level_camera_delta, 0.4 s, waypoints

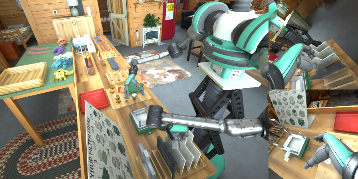R -25 605 805, 47 68 -57, -87 25 -42, 96, tips 15 -12 123, 21 106 124, 4 106 125, -13 107 122, -28 104 102. L 153 547 379, 1 100 9, -93 4 -36, 21, tips 15 -29 125, 23 -66 125, 6 -64 124, -10 -40 66, -22 -39 60. Base. Camera 719, -3 58 81, 100 5 0

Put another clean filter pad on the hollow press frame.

R500500500t500500500i500500500 L500504500500500500483t500498499i500503501m500500501r500500501l501500500 B500500500
